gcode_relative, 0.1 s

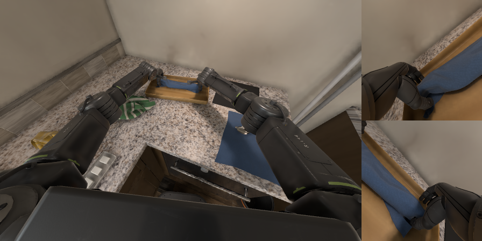R 747 -48 938, 22 0 -98, 98 2 22, 45, tips 13 10 104, 18 67 105, 3 67 105, -11 67 102, -23 69 92. L 769 201 938, 22 -1 -98, -98 4 -22, 45, tips 13 -9 104, 18 -67 105, 3 -67 106, -10 -67 102, -23 -70 92. Base. Head 6 54. Camera 126 8 1422, 58 6 -81, 10 -100 0

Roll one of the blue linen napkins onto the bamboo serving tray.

T1 G91 G1 X0.0 Y-1.8 Z3.6 A0.0 B0.0 C0.0 S54.9
T2 G91 G1 X0.3 Y1.5 Z3.5 A0.0 B0.0 C0.0 S55.2
